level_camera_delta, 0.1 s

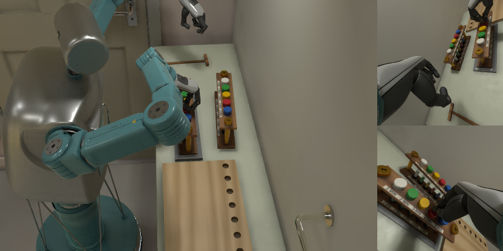R -2 927 997, 1 100 0, 100 -1 8, 0, tips 11 46 120, 23 45 124, 3 53 124. L 22 855 1326, 0 100 0, -81 0 59, 19, tips 17 -23 106, 17 -71 107, 6 -43 75. Base. Camera 1066, 0 72 70, 100 0 0

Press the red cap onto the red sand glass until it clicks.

R499494497500500501500t501496501i502505502m500502503 L500500500500500500499t501500500i500500500m500500500 B500500500
